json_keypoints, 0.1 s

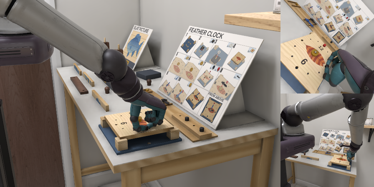R 406 -265 39, 0 0 -100, 91 42 0, 2, tips 17 34 106, 19 57 108, 7 45 62, -10 43 55, -22 41 51. Base. Camera 240 -1010 410, 19 93 -32, 98 -20 -2
{"arm": {"points": [405.9, -264.7, 158.7, 396.3, -269.4, 38.7, 415.9, -260.3, 38.7], "thumb": [17.1, 34.1, 106.2], "index": [19.3, 56.8, 108.1], "middle": [6.7, 44.6, 62.4], "ring": [-9.8, 42.7, 55.5], "little": [-21.7, 41.4, 50.7]}, "base": [0.0, 0.0, 0.000]}

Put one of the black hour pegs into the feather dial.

{"arm": {"points": [405.6, -265.0, 158.2, 396.7, -269.3, 38.2, 414.8, -260.9, 38.2], "thumb": [17.1, 35.1, 106.2], "index": [19.3, 55.8, 108.1], "middle": [6.7, 44.7, 62.3], "ring": [-9.9, 43.0, 55.1], "little": [-21.0, 40.6, 51.5]}}
